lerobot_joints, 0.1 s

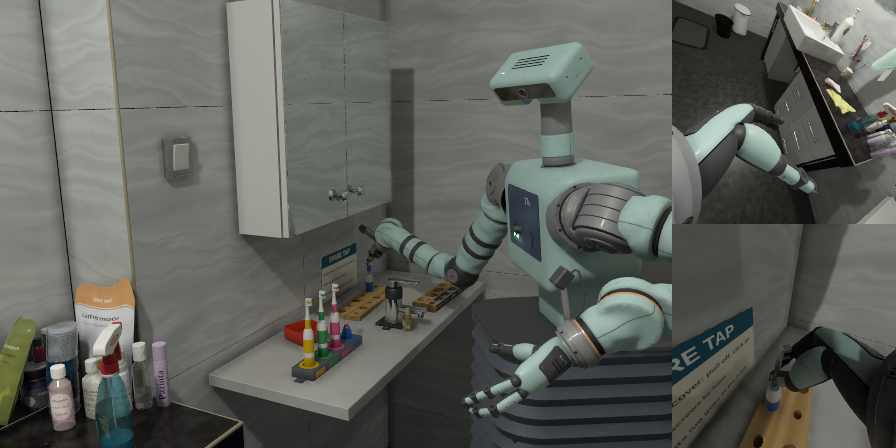R joints 17 26 54 82 -1 -76 105, 348 -751 880, 51 -34 -79, -50 -86 5, 0, tips 14 31 104, 14 48 105, 6 38 53. L joints -58 56 49 132 98 -38 96, 295 456 1034, 64 -68 -37, -52 -73 45, 81, tips 13 10 103, 18 -89 104, 3 -89 105. Torso joints 275. Base. Camera 510 1225 1401, -3 -98 -19, -100 3 -3
{"right_j1.pos": 17.1, "right_j2.pos": 25.8, "right_j3.pos": 53.6, "right_j4.pos": 82.0, "right_j5.pos": -0.7, "right_j6.pos": -75.8, "right_j7.pos": 105.1, "right_grip.pos": 0, "right_thumb_x.pos": 13.6, "right_thumb_y.pos": 31.4, "right_thumb_z.pos": 103.9, "right_index_x.pos": 14.0, "right_index_y.pos": 48.3, "right_index_z.pos": 105.2, "right_middle_x.pos": 5.6, "right_middle_y.pos": 38.2, "right_middle_z.pos": 52.6, "left_j1.pos": -57.7, "left_j2.pos": 56.1, "left_j3.pos": 48.7, "left_j4.pos": 131.6, "left_j5.pos": 97.5, "left_j6.pos": -38.1, "left_j7.pos": 95.6, "left_grip.pos": 100, "left_thumb_x.pos": 12.7, "left_thumb_y.pos": 10.3, "left_thumb_z.pos": 103.3, "left_index_x.pos": 17.8, "left_index_y.pos": -89.0, "left_index_z.pos": 104.3, "left_middle_x.pos": 3.4, "left_middle_y.pos": -89.5, "left_middle_z.pos": 105.3, "t1.pos": 275.0, "forward.pos": 0.0, "left.pos": 0.0, "turn_left.pos": 0.0}

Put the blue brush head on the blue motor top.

{"right_j1.pos": 17.1, "right_j2.pos": 25.8, "right_j3.pos": 53.5, "right_j4.pos": 81.7, "right_j5.pos": -0.7, "right_j6.pos": -75.7, "right_j7.pos": 105.1, "right_grip.pos": 0, "right_thumb_x.pos": 13.1, "right_thumb_y.pos": 30.8, "right_thumb_z.pos": 103.9, "right_index_x.pos": 14.0, "right_index_y.pos": 48.3, "right_index_z.pos": 105.2, "right_middle_x.pos": 5.5, "right_middle_y.pos": 38.2, "right_middle_z.pos": 52.5, "left_j1.pos": -57.7, "left_j2.pos": 56.2, "left_j3.pos": 48.7, "left_j4.pos": 131.7, "left_j5.pos": 97.4, "left_j6.pos": -38.1, "left_j7.pos": 95.8, "left_grip.pos": 100, "left_thumb_x.pos": 12.7, "left_thumb_y.pos": 10.2, "left_thumb_z.pos": 103.3, "left_index_x.pos": 17.8, "left_index_y.pos": -89.0, "left_index_z.pos": 104.3, "left_middle_x.pos": 3.4, "left_middle_y.pos": -89.5, "left_middle_z.pos": 105.3, "t1.pos": 274.9, "forward.pos": 0.0, "left.pos": 0.1, "turn_left.pos": 0.0}
